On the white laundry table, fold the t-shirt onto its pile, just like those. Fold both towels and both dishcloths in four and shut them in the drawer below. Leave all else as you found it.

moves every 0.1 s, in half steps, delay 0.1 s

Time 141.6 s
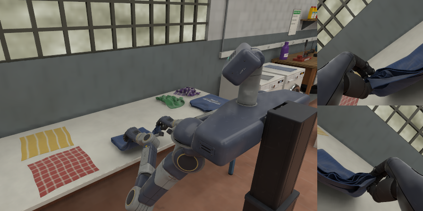C523 R505669547461582541443443559000t514549621i521562627m505552623r488550622l472553609e615625529 L464669514464582544552557436002t517461624i525444626m504444625r487450622l473450609e487666398

R492462510479504480500 L491462508480500482500
R493462511479504480500 L491462508480500482500m501511495
R492462510479504480500e473428505 L491464508477500481500t503465482i495521490r501502500
R494462509479504480500 L492464510477500481500
R494462509479504480500 L490462511478500483500
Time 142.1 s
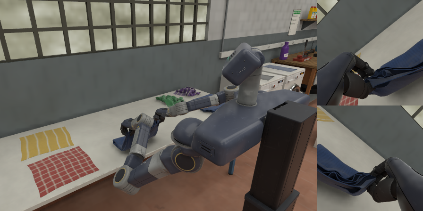C523 R503659550479595524437468571000t513548621i521561627m505552623r488550622l472553609e608606532 L462659516480595525559532426002t517462624i524445626m504445625r487451622l473450609e475652411

R494466509480502482500 L492464510481500484500
R496478505488502491500 L496478505488500488500
L500492500
R503498498500500500500
hold
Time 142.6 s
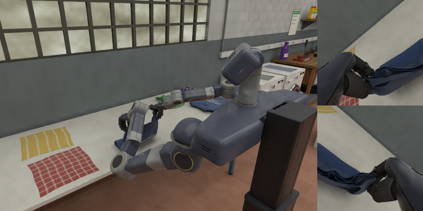C523 R502654551488598513436483575000t513548621i521561627m505552623r488550622l472553609e604598531 L461654518490599514562517423002t517462624i524445626m504445625r488451622l473450609e471641420

hold
hold
hold
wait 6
R501494497e495492499 L501494497
R501486497e495482499 L501484497e497482502
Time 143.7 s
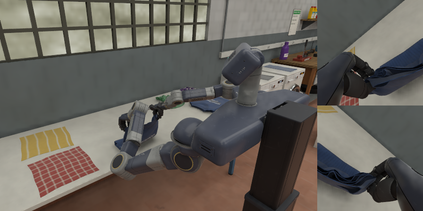C523 R502654551488598513436483575000t513548621i521561627m505552623r488550622l472553609e604598531 L461654518490598514562517423002t517462624i524445626m504445625r488451622l473450609e471641419

R502474499e496476500 L501474497e497470502
R502464499e496468500 L502464496e499462503
R503454498e496462500 L503456498e500458504
R502446496e497458499 L502446499e500454507
R501452497e497460499 L501452497e499456505
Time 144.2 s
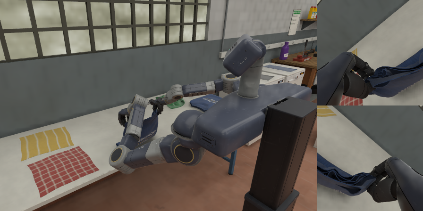C523 R502645551488598513436483575000t513548621i521561627m505552623r488550622l472553609e604589531 L461645518490598514562517423002t517462624i524445626m504445625r488451622l473450609e471634419

R502462499e496464500 L501460497e499460503
R502462499e496466500 L502462499e501462502
R502458499e496464500 L502460499e502460503
R502456499e496460500 L502458499e501458502
R503458498e496460500 L501456497e499456503
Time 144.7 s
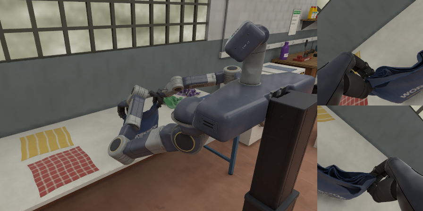C523 R502633551488598513436483575000t513548621i521561627m505552623r488550622l472553609e604578531 L461633518490598514562517423002t517462624i524445626m504445625r488451622l473450609e471622420

R502460496e496462500 L502458496e499458503
R501460497e496464500 L502460496e501460502
R501458497e496462500 L502458499e502458503
R502454499e496458500 L502454499e500456504
R503456498e496460500 L501456497e499458503
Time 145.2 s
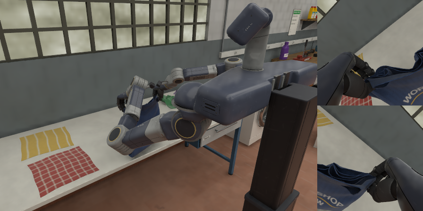C523 R502622551488598513436483575000t513548621i521561627m505552623r488550622l472553609e604567531 L461622518490598514562517423002t517462624i524444626m504445625r488451622l473450609e471611420

R503460498e496464500 L501460497e501460502
R501460497e496462500 L501460497e501458502
R501456497e495460499 L503456498e499456503
R501458497e496462500 L503458498e499458503
R503464498e496466500 L501466497e503462501
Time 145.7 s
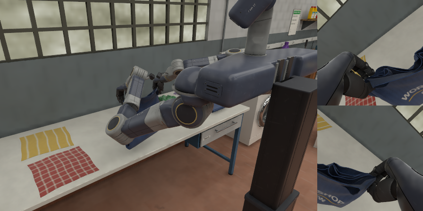C523 R502611551488598513436483575000t513548621i521561627m505552623r488550622l472553609e604555531 L461610518489598514562517423002t517462624i524445626m504445625r488451622l473450609e470599420

R503476498e496472500 L501476497e504470500
R502488499 L501488497e502484499
R501496497
hold
hold
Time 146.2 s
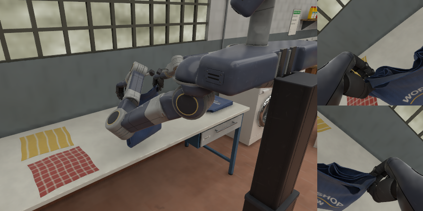C523 R502607551488598513436483575000t513548621i521561627m505552623r488550622l472553609e604549531 L461607518490598514562517423002t517462624i524445626m504445625r488451622l473450609e471593419

hold
hold
hold
B500496501
B501490503
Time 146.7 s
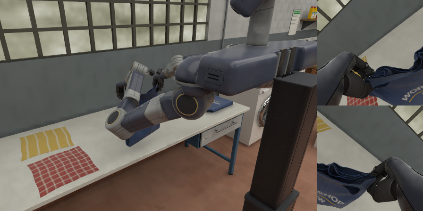C523 R502607551488598513436482575000t513548621i521561627m505552623r488550622l472553609e604549531 L461606518490598514562517423002t517462624i524445626m504445625r488451622l473450609e471593419

L504496500 B502484504
B502478505
B503472507
B504466509
B504460510
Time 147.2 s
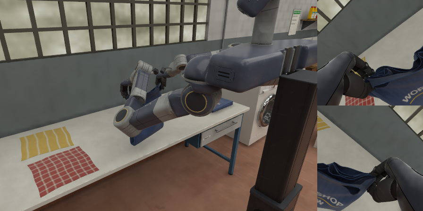C523 R507607557488598513434482573000t513548621i521561627m505552623r488550622l472553609e609549538 L466606523489598514563517425002t517462624i524445626m504445625r488451622l473450609e478593424

B504455511
L504498500 B505451513
B506448514
B506444515
B506440515
